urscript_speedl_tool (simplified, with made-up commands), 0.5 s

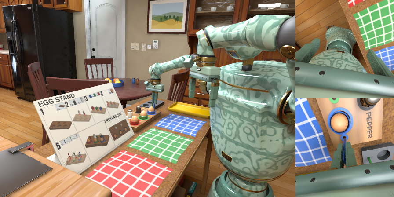R 60 373 1229, 0 100 0, -87 0 49, 6. L 203 189 681, 0 100 0, -37 0 93, 110. Base. Camera 1252, 1 28 96, 100 -4 0

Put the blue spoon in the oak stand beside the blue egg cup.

right: speedl(in_tool([-0.002, -0.003, 0.018, 0.00, 0.00, 0.00]), a=5)
right: rq_move(245)
left: speedl(in_tool([0.000, 0.000, 0.000, 0.00, 0.00, 0.00]), a=5)
left: rq_move(0)
set_base([0.000, 0.000, 0.000])
